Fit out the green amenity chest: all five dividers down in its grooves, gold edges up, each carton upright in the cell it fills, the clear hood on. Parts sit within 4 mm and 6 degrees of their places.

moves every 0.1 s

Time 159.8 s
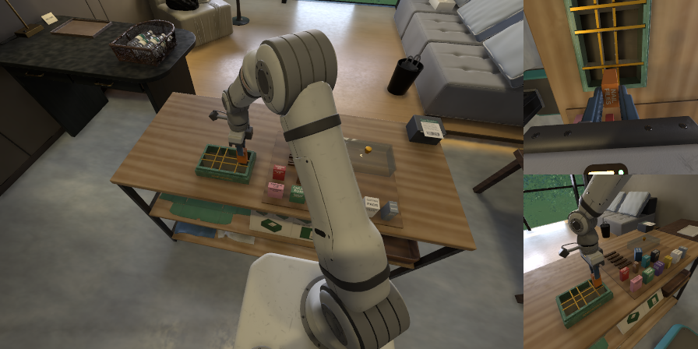C555 R480663393500600500521500598022e512546328

hold
hold
R501503500
R500507500
R500512500
R500516500
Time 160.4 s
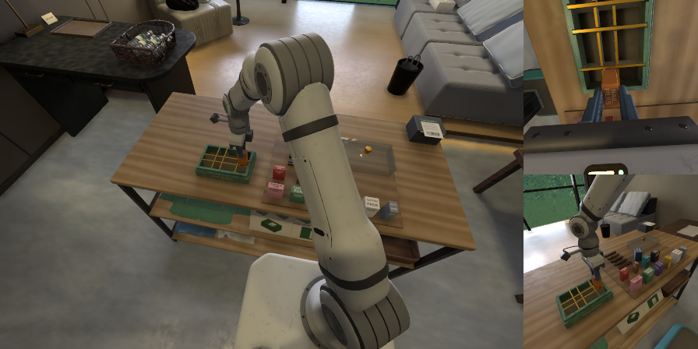C555 R480667393500600500521500598022e512547329

R500521500
R500523500
R500519500
R500513500
R500506500
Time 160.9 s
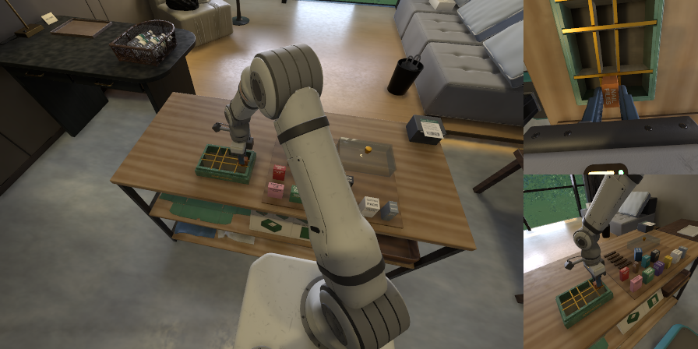C555 R480677394500600500521500598022e510553333

hold
hold
R500500499500500500510
R500500499500500500508
hold
hold
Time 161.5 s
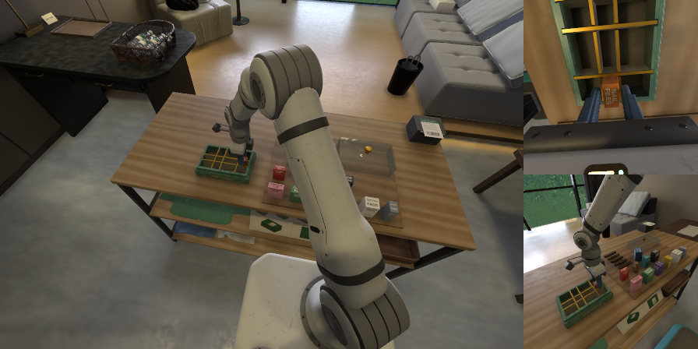C555 R480677393500600500521500598030e510553333

R501494500
R501484500
R511478497500500500511
R527477492
R542482489
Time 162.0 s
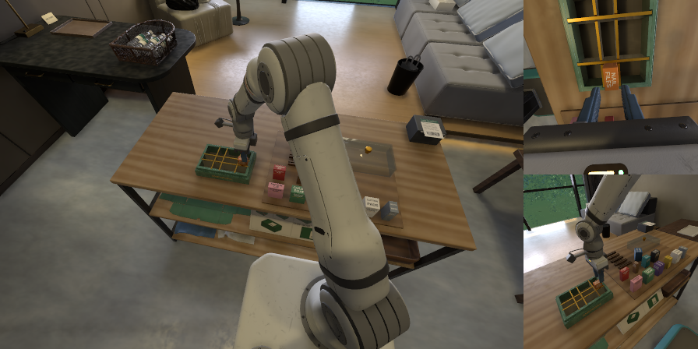C555 R484670393500600500521500598030e514546330

R549490487
R550496486
R551499486
R552500486
R551500486
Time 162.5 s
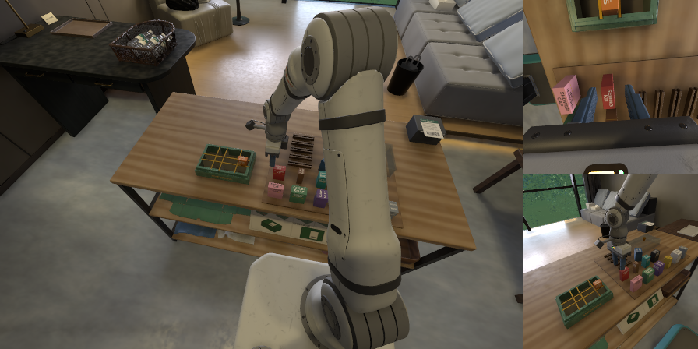C555 R510666386500600500521500598041e529538325

R550501486
R550504486
R542509489
R528514493
R514513496
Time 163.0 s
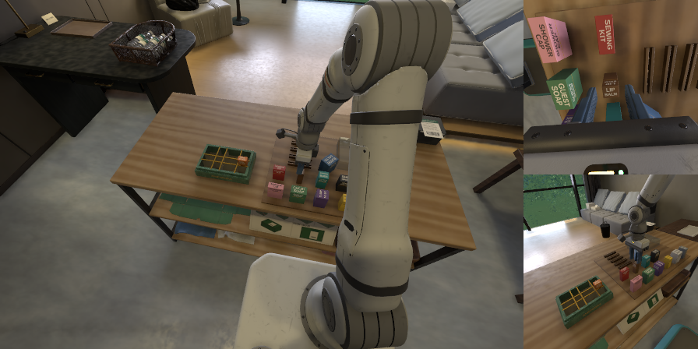C555 R536670379500600500521500598041e540536324

R505506498
R501501499
hold
hold
R500501500
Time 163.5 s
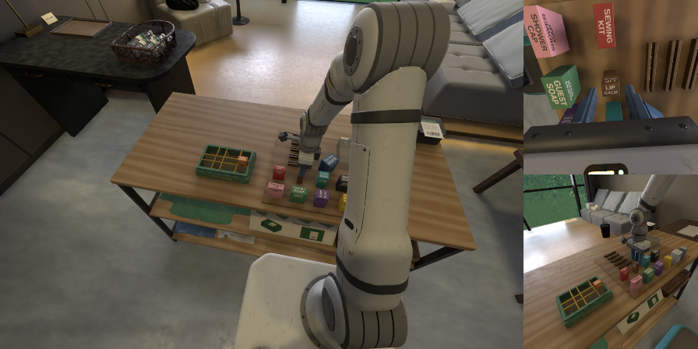C555 R538672378500600500521500598041e541536325

R500503500
R500505500
R500506500
R500506500
R500505500
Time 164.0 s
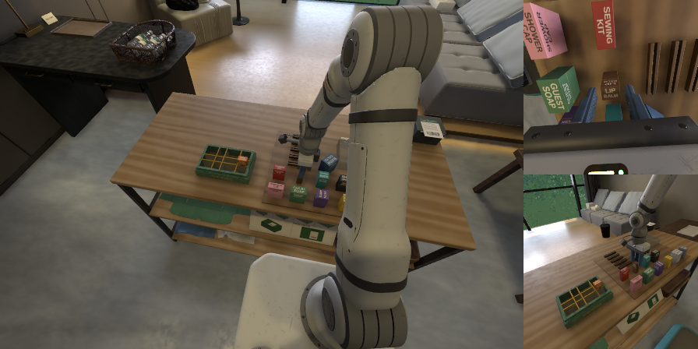C555 R538675378500600500521500598041e541538327

R500505500
R500505499
R500504500
R500502500
hold
R500500499500500500483
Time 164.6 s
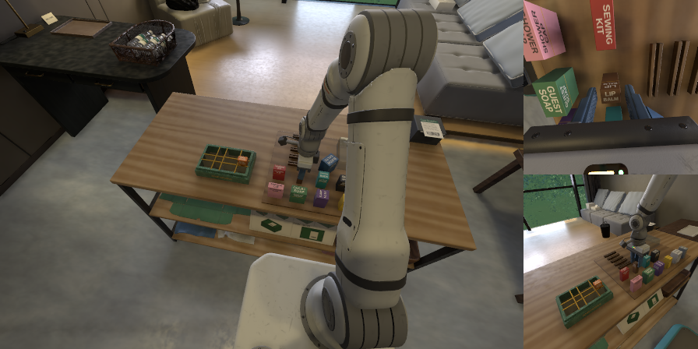C555 R538677378500600500521500598041e541539328

hold
hold
hold
hold
hold
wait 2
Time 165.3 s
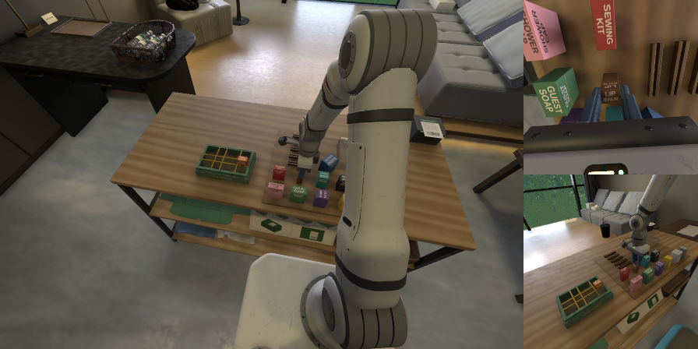C555 R538677378500600500521500598027e541539328

R500489500
R500477500
R499464500
R495456501500503500500
R481460505500511500500
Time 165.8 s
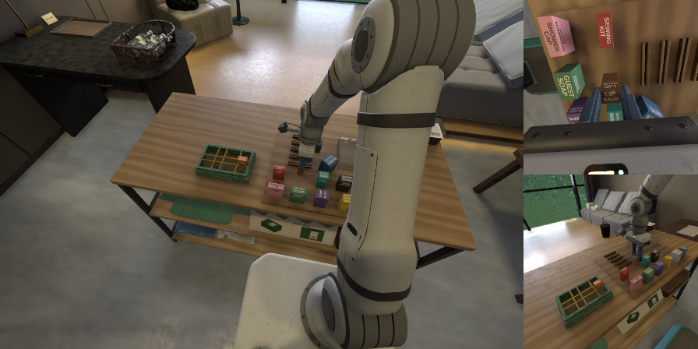C555 R536660379500600501525499597027e541532319

R466470508500518500500
R456482512500523500500
R454490512500525500500
R454496512500525500500
R453498512500526501500
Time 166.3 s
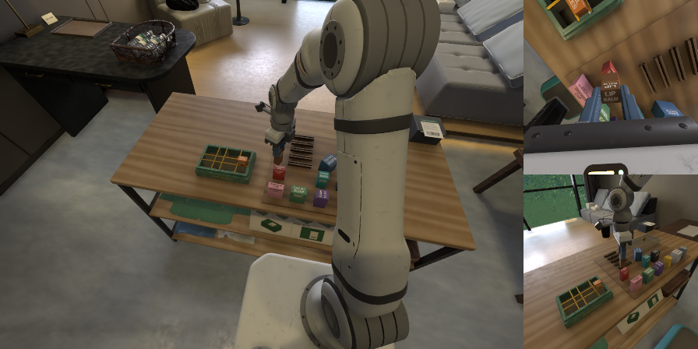C555 R512653385501600501564499577027e531531317

R453500512500526501500
R454500511500526501500
R454500511500526501500
R453500512500525501500
R453500512500525500500
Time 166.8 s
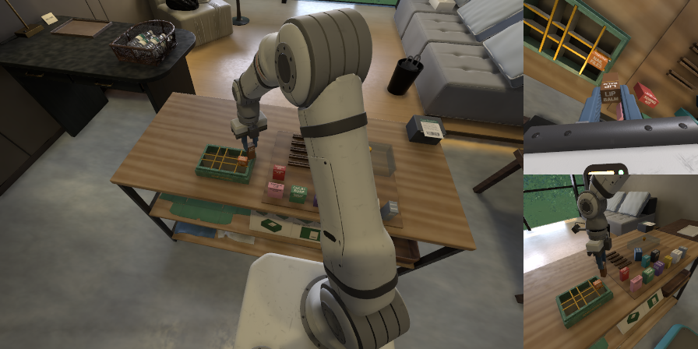C555 R486653391500600500592500538027e518538322

R454500512500526500500
R454502512500526501500
R454505512500526501500
R455511511500525500500
R458516510500523500500
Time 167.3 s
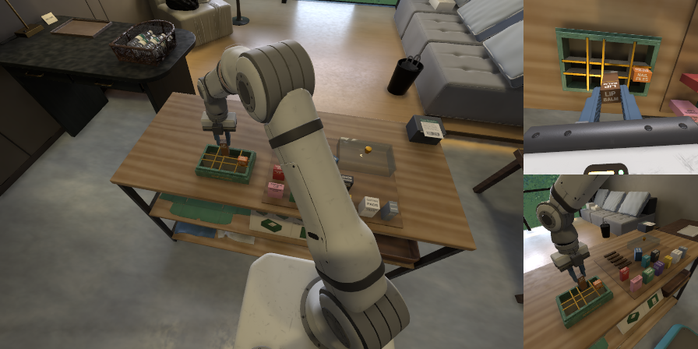C555 R462656397501600500600499491027e505549328

R470520507501516501500
R485520504501509501500
R495512501
R498504500500501500500
hold
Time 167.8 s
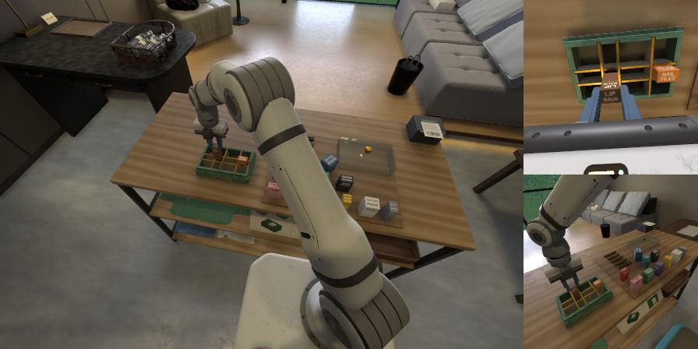C555 R455663398500600501598500479027e499557331

R501499500
hold
hold
R500499500
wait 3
R500503500
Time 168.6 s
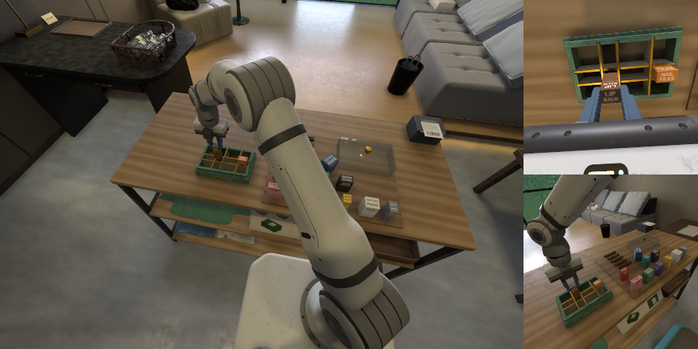C555 R455663398500600501598500479027e499557331

R500507500
R500512500
R500516500
R501521499
R500523499
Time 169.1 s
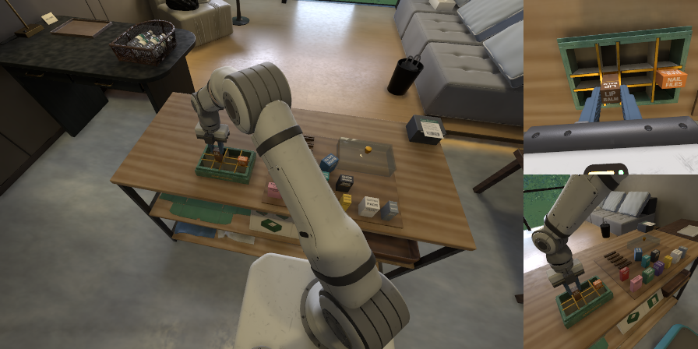C555 R455670398500600501598500479027e498560333

R500519500
R500514500
hold
R500502500
hold
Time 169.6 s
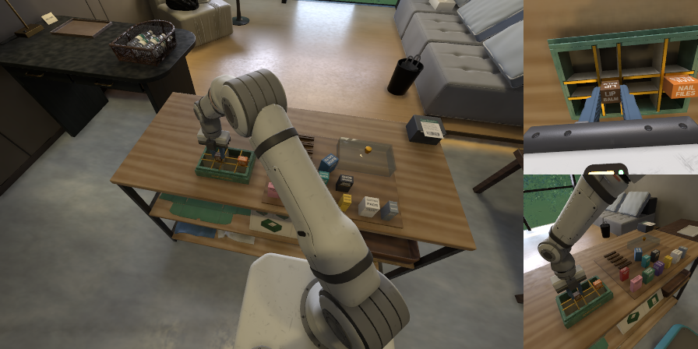C555 R455677399500600501598500479027e497564335

hold
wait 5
R500500499500500500508
hold
hold
hold
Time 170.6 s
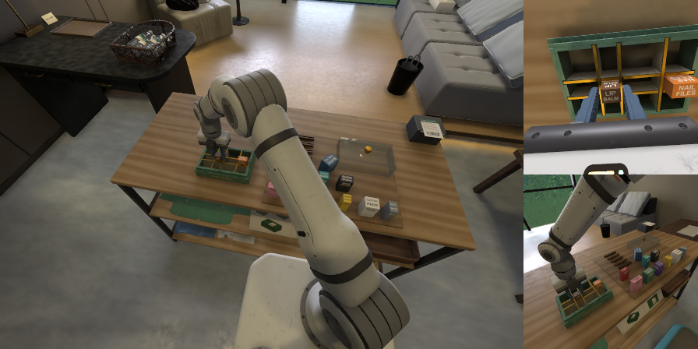C555 R455677398500600501598500479035e497564335

R500494500
R500484500
R500470500500500500506
R501457500
R512456495
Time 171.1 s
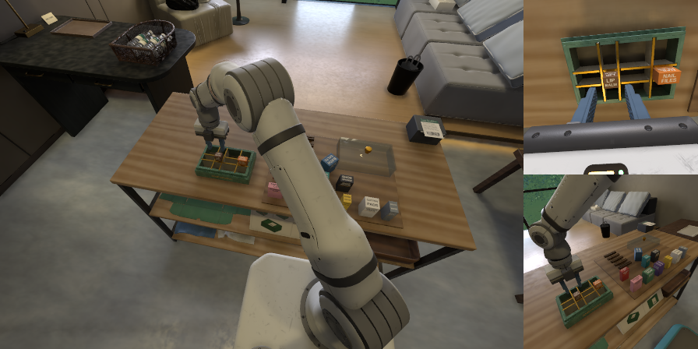C555 R456662398500600501598500479041e499557331

R529466489
R543479484
R548489483
R549495482
R550499481
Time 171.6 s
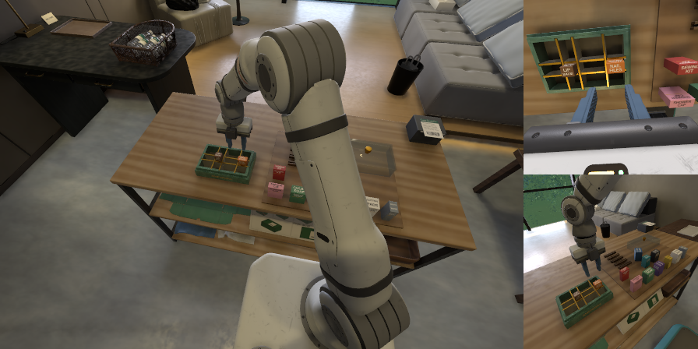C555 R480654390500600501598500479041e512541323

R551500481
R550500481
R550499481
R550499481
R550500482
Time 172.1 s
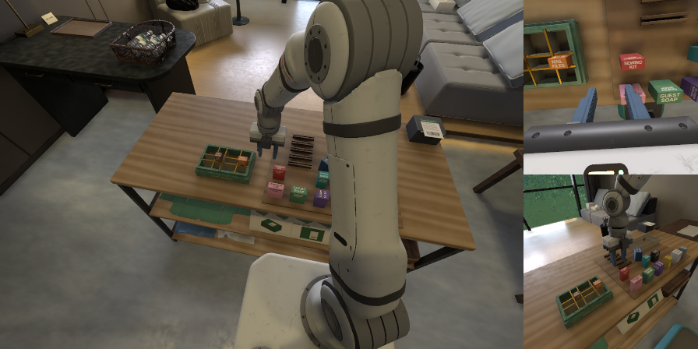C555 R507654380500600501598500479041e526531316

R550500482
R550500481
R550499481
R550500482
R550500482
